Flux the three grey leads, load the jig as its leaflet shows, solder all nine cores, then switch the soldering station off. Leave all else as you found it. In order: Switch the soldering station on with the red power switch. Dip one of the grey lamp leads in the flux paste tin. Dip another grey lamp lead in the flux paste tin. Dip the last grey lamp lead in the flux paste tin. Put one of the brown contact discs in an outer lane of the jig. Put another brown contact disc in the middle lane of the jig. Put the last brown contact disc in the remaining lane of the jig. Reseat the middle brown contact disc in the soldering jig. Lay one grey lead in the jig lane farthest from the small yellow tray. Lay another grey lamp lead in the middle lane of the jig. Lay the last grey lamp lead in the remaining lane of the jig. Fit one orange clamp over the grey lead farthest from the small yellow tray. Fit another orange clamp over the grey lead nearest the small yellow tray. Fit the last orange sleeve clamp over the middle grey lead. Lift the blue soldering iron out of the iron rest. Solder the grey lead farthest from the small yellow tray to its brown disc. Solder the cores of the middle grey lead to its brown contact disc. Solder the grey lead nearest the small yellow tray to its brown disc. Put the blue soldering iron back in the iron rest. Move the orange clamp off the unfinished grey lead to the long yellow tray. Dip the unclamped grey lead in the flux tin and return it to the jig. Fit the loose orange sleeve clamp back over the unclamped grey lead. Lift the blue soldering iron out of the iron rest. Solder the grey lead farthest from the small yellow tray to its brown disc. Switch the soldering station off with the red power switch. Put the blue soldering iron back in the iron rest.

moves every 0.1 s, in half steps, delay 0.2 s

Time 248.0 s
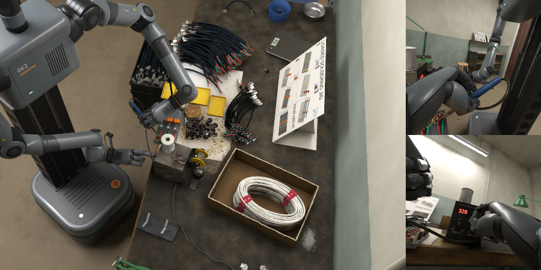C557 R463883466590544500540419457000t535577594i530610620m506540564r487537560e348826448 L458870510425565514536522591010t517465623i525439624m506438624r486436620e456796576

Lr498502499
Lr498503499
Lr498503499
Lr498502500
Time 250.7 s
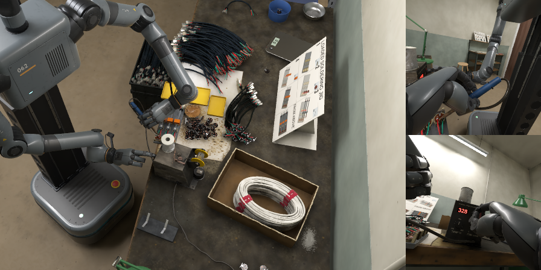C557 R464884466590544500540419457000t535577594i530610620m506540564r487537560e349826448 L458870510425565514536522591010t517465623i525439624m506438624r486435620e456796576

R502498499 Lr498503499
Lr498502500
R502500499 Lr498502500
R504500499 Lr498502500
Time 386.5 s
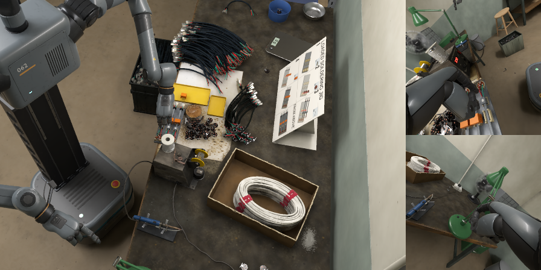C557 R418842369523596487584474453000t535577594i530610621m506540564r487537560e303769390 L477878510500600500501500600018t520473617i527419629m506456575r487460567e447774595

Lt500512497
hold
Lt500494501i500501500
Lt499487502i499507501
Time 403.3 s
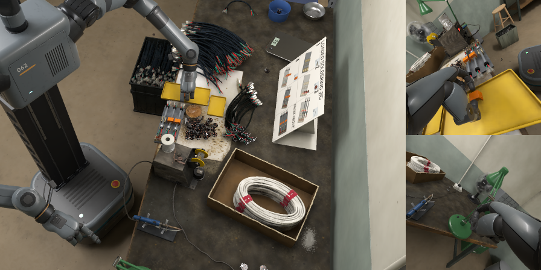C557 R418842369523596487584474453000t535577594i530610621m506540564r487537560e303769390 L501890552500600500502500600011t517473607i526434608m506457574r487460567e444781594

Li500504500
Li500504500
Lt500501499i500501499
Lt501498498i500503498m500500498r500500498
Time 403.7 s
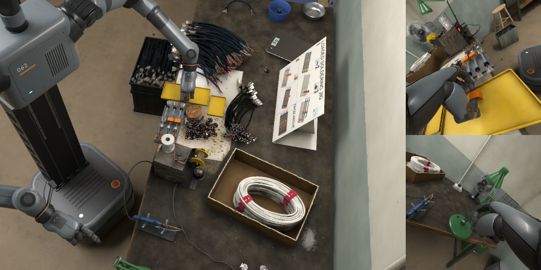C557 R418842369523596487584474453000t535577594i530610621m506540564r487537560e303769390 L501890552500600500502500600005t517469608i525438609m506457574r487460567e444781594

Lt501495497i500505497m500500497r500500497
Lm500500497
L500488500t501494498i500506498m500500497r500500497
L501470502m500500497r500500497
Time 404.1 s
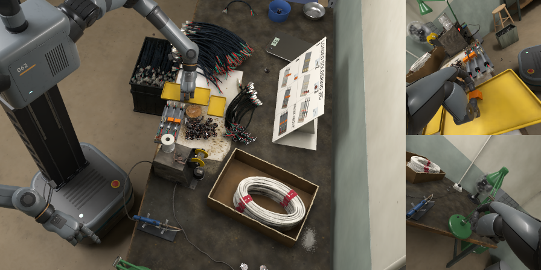C557 R418842369523596487584474453000t535577594i530610621m506540564r487537560e303769390 L501890552500600500502500600004t517469606i525439608m506457572r487460564e444781594

L496450493i500507498m500500497r500500497
L483436474t501493498m500500497r500500497e504434522
L469442451e505432518
L457468428500498500500m500500497r500499497e510450507
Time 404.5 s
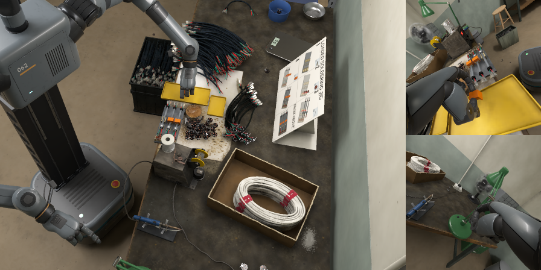C557 R418842369523596487584474453000t535577594i530610621m506540564r487537560e303769390 L500880550500600500502500600004t517469607i525440609m506457568r487460560e444772598

L448488415e518468497
L447498413e526472491
L448502415i499507496m500499498r500499499e532482485
L448508417e538490478
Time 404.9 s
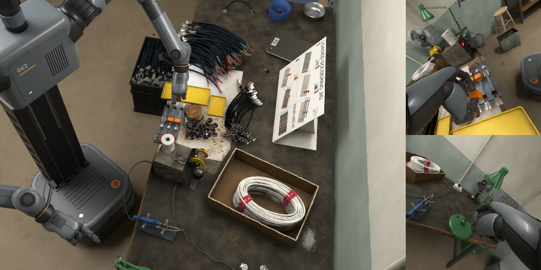C557 R418842369523596487584474453000t535577594i530610621m506540564r487537560e303769390 L489876534500600501501499600004t517469607i525440609m506457565r487459557e448763598

L456516430
L472526454498498499500
L484526476
L494514492
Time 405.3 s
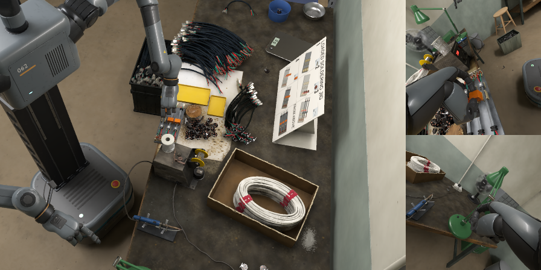C557 R418842369523596487584474453000t535577594i530610621m506540564r487537560e303769389 L480879520500600501501499600004t517469607i525440609m506455564r487458557e454764594

hold
hold
hold
hold
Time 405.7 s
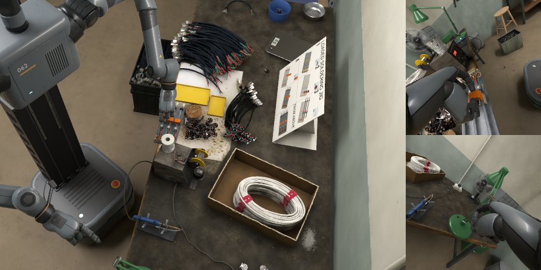C557 R418842369523596487584474453000t535577594i530610621m506540564r487537560e303769389 L480881519500600500500500600004t517469607i525440609m506455564r487458557e453767594

hold
L499506502494496500500
L499512502489492501500
L499516504489492501500
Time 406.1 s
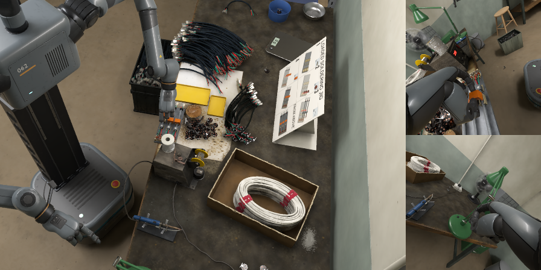C557 R418842369523596487584474453000t535577594i530610621m506540564r487537560e303769389 L480882519500600498499502600004t517469607i525440609m506455564r487458557e453767594

L499518502492494500500
L499518502
L500514500
L500512500
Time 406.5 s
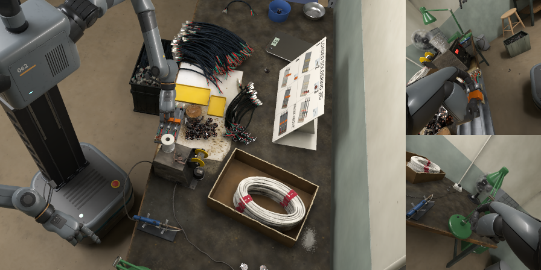C557 R418842369523596487584474453000t535577594i530610621m506540564r487537560e303769389 L479885519500600492495508600004t517469607i525440609m506455564r487458557e449772595

L500510500
L498506499
hold
hold
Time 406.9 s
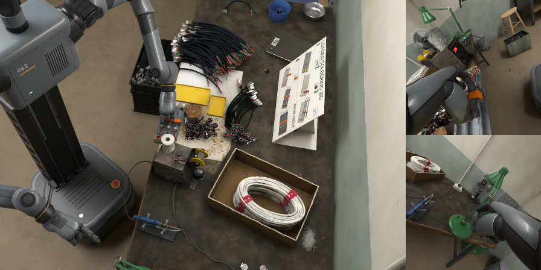C557 R418842369523596487584474453000t535577594i530610621m506540564r487537560e303769389 L480887519500600492495508600004t517469607i525440609m506455564r487458557e448774595

L500508500t501491497i499509495r500499500
L500516500t503484493i499515491m500500501
L498518501t504480490i499519488
L498522501t504480491
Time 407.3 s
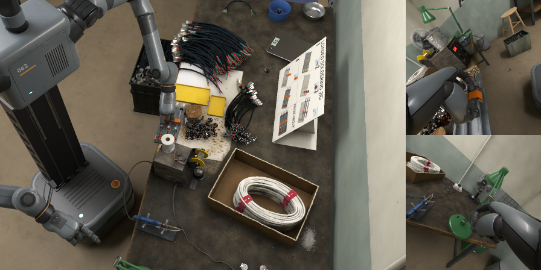C557 R418842369523596487584474453000t535577594i530610621m506540564r487537560e303769389 L480888518500600492495508600004t516469607i525440608m506455564r486457557e448775595

L498522501m500500499
hold
L497520503499500502500
hold
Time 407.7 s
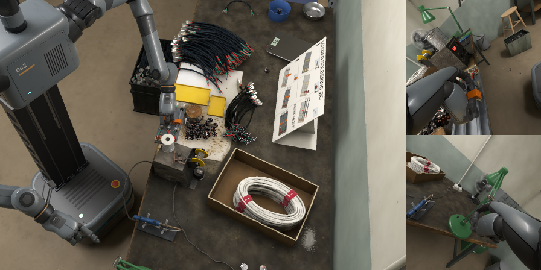C557 R417842369523596487584473453000t535577594i530610621m506540564r487537560e303769389 L480889518501600492495508600004t515468605i525439609m506455564r486457557e448776594

hold
L495524503
L495528503
hold
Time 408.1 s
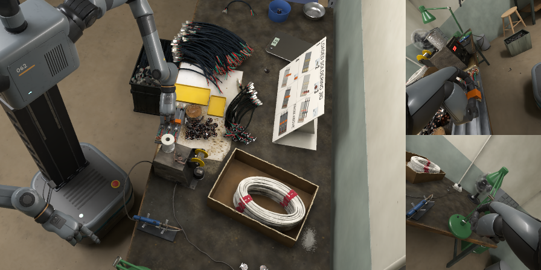C557 R417842369523596487584473453000t535577594i530610621m506540564r487537560e303769389 L480889518501600492495508600004t515468605i525439609m506456563r486457557e448777594

L494528505
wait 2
L494512505
L494498505e506486502
L494496505
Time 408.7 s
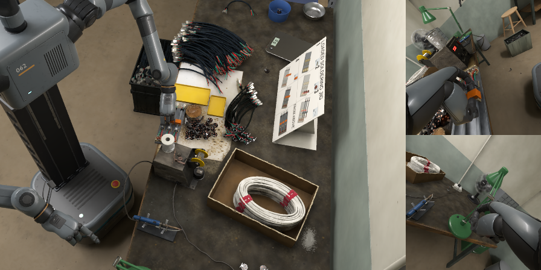C557 R417842369523596487584473453000t535577594i530610621m506540564r487537560e303770390 L480889518501600492495508600004t515468604i525439609m506456563r486457557e448777594

hold
hold
hold
L498500499500500500500
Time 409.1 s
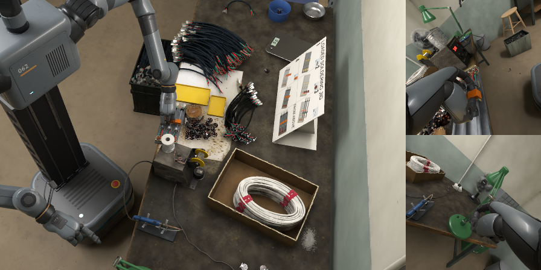C557 R418842369523596487584474453000t535577594i530610621m506540564r487537560e303769389 L480888518500600492495508600003t516467606i525439610m506456563r486457557e449775594

hold
hold
hold
L500500500
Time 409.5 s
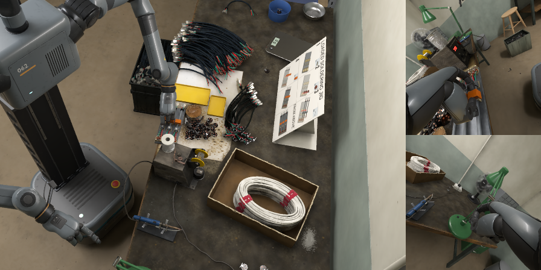C557 R418842369523596487584474453000t535577594i530610621m506540564r487537560e303769389 L480888518500600492494508600003t516467606i525439610m506456563r486457557e449775594

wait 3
Lt504483491
Lt502491496i499510494
Lt500501500i500501500
Li500499500
Lt500502500i500498500
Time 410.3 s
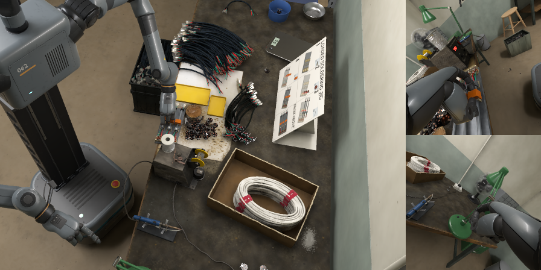C557 R418842369523596487584474453000t535577594i530610621m506540564r487537560e303769389 L480888518500600492494508600003t515467606i525439610m506456563r486457557e449775594

Lt500502500i500498500
Lt500504500i500497500
Lt500504500i500496500
Lt500502500m500500501
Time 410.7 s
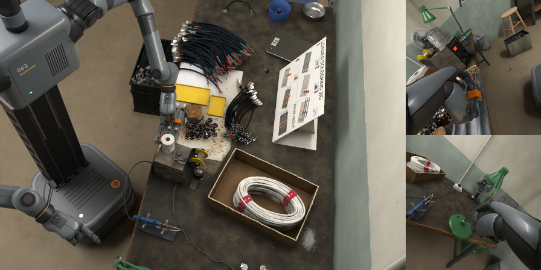C557 R418842369523596487584474453000t535577594i530610621m506540564r487537560e303769389 L480888519500600492494508600006t515469606i525436610m506456563r486457557e449775594

Lt501501500i500499499m500501505r500502504
Lt502501501m500500506r500503506
L500492500502502501500i500501499m500500506r500502507
L498480499504504501500m500500506r500501506
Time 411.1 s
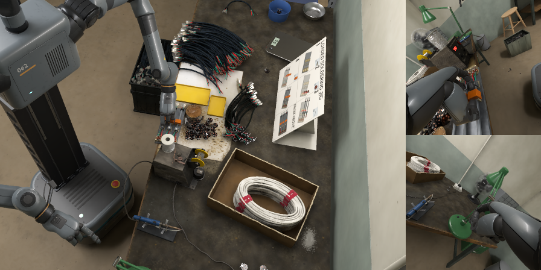C557 R418842369523596487584474453000t535577594i530610621m506540564r487537560e303769389 L480888519500600492494508600011t515472606i526433610m506456565r487458558e449775594

L499476498508506500500m500500505
L502478494513508500500r500500502
L504482495511506499500m500500502e529470488
hold
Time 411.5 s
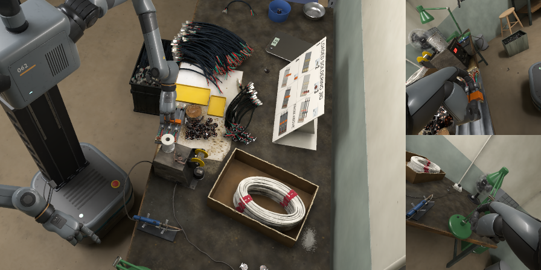C557 R418842369523596487584474453000t535577594i530610621m506540564r487537560e303769389 L480884518500600497498503600011t517473607i526434609m506456573r487460566e453769593

L500498500
hold
hold
hold
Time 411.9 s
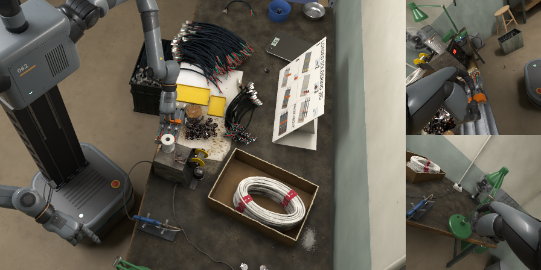C557 R418842369523596487584474453000t535577594i530610621m506540564r487537560e303769389 L480883518500600500500500600011t517473607i526434609m506456575r487460566e455767592

hold
Lt500495500i499505500
hold
Li499505500
Li499505500
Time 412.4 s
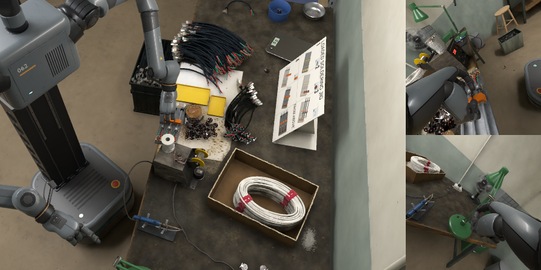C557 R418842369523596487584474453000t535577594i530610621m506540564r487537560e303769389 L480883518500600500500500600007t517471607i525436609m506456575r487460566e455767592

Li499505500
Lt500499500i499505500
Lt500497500i499505500
Lt500496500i499505500
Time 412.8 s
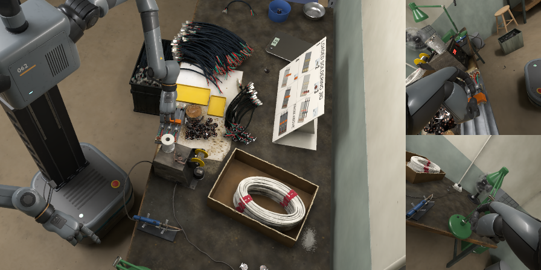C557 R418842369523596487584474453000t535577594i530610621m506540564r487537560e303769389 L480883518500600500500500600001t517468607i525443609m506456575r487460566e455767592

Lt500496500i499505500
Lt500496500
L500506500t500496500
L500514500t500496500
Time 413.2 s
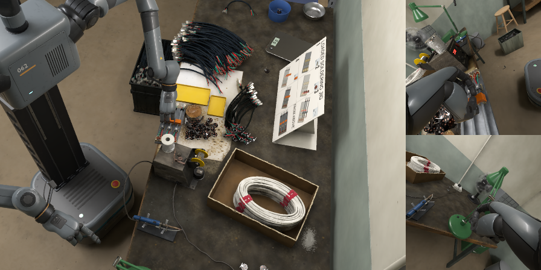C557 R418842369523596487584474453000t535577594i530610621m506540564r487537560e303769389 L480883518500600500500500600000t517463608i524449609m506456575r487460566e455767592

L500518500t500495500
L499520502t501499499i500502498
L497520503t501499499i500503498m500500497r500500498
L494526505t501496498i500506497r500500497
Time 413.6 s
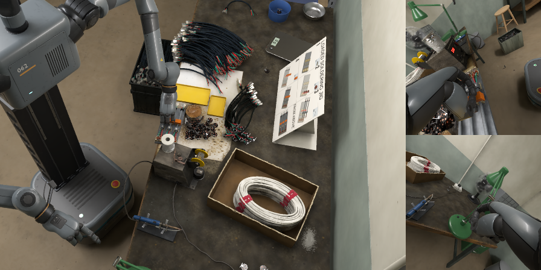C557 R418842369523596487584474453000t535577594i530610621m506540564r487537560e303769389 L481885518500600500500500600000t517460607i524449609m506456575r487460566e455770592

L496526505t501493497i499507496m500500497
L496526507m500500497r500500497
Lm500500497r500500497
Lt502493499i500506498m500500497
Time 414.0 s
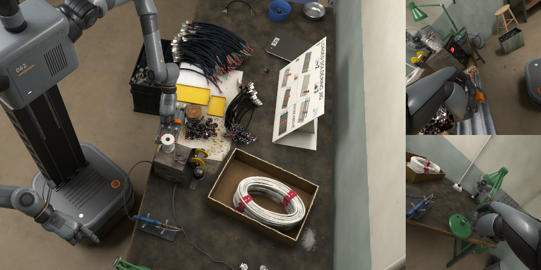C557 R417842369523596487584473453000t535577594i530610621m506540564r487537560e303769390 L480886517501600499500501600000t517461605i524451606m506456571r487460563e454771592

Lm500500497r500500497
L498516508
L500504508m500500497r500499497
L500488506
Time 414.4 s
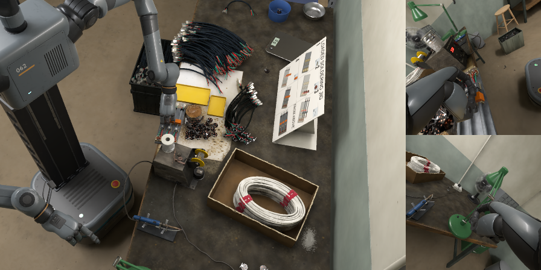C557 R417842369523596487584473453000t535577594i530610621m506540564r487537560e303770390 L480886517500600500500500600000t517460605i524451606m506456567r487460559e455771592

L501472504m500500497
L500462500m500499498r500499499
L498464499
L498476499r500499499
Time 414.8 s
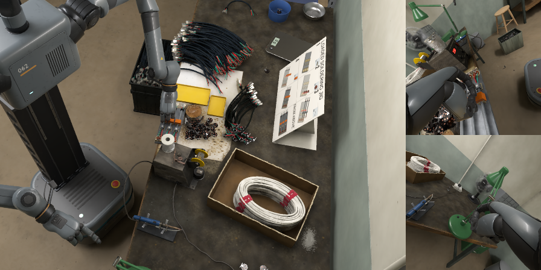C557 R418842369523596487584474453000t535577594i530610621m506540564r487537560e303769389 L481881518500600500500500600000t517460606i524451608m506456564r487459557e456765592

Lr500499499
hold
hold
Lt502496499i500504498m500499498r500499499
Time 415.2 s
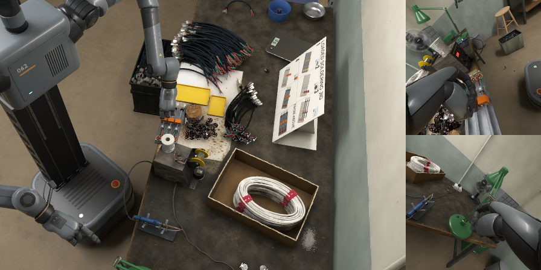C557 R418842369523596487584474453000t535577594i530610621m506540564r487537560e303769389 L480878518500600500500500600000t517460606i524451608m506455564r486457556e456762592

Lt501500500i500501500m500500499r500499500
Li500500499m500501502r500501502
Lt501500499i500500499m500501504r500502504
Lm500501504
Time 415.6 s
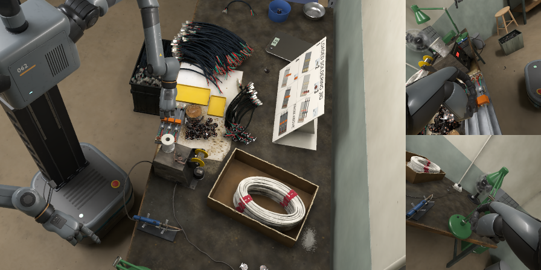C557 R418842369523596487584474453000t535577594i530610621m506540564r487537560e303769389 L480878518500600500500500600000t517461607i524450609m506455563r486457556e456762592

Lt500501501i500498503m500500504
Lt500507508i501486513m500501515r500503507
Lt497525516i503464518m500490538r501503527
Lt500542514i504455512m500461552r499474556
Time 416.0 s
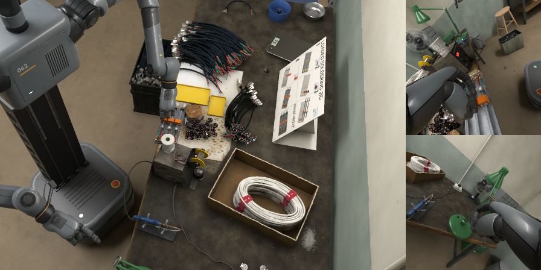C557 R418842369523596487584474453000t535577594i530610621m506540564r487537560e303769389 L480878518500600500500500600000t517463609i524446614m506457571r487459561e456762592

Lt501541507i504462502m500439541r495437553
Lt502527500m500454518r495438531
Lt501513498i501491497
Lm500488499r499486498
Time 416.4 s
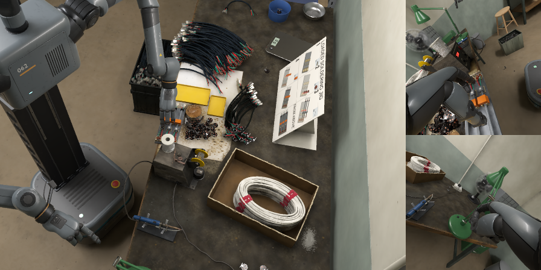C557 R418842369523596487584474453000t535577594i530610621m506540564r487537560e303769389 L480878518500600500500500600090t516508623i529398625m506404626r484410623e456762592

Lr499492498
L505486497498502501500t500495502i500505501m500507500r500503499
L511462491t500489502i499510501r501511500
L519436485496504501500i499510500m500511500r501512500
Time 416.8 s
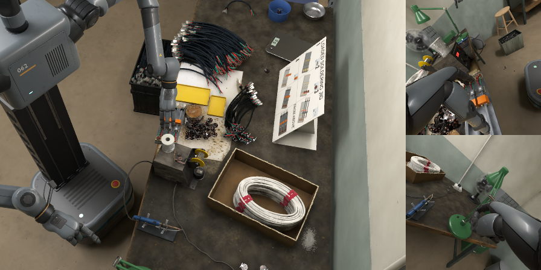C557 R418842369523596487584474453000t535577594i530610621m506540564r487537560e303769389 L480878518500600500500500600096t517512622i529397624m506394625r482395621e456762592

L526418483496506501500t500489501m500510500r501511500
L528406475494506500500t500493500i499506499m500512500r501511500
L528404471493508502500i499509500m500512500r501512500
L524408461493508502500t500496499i499510500m500512500r501512500
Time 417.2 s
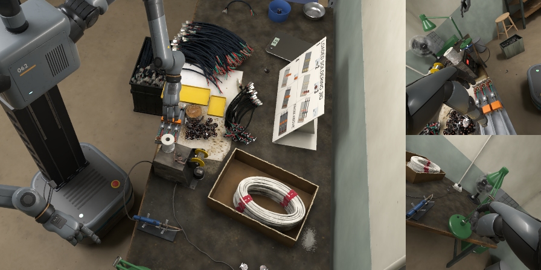C557 R418842369523596487584474453000t535577594i530610621m506540564r487537560e303769389 L486861514500600496504504600069t517497625i528410625m506412625r484412621e458748591

L522414448491508501500t500492500i499510500m500507500r501506500
L517424432491510503500t500491500i499509500m500505500r500505500
L508438419491510503500t500491500i500505500m500504500r500504500
L503456409491510501500t500492500i500504500
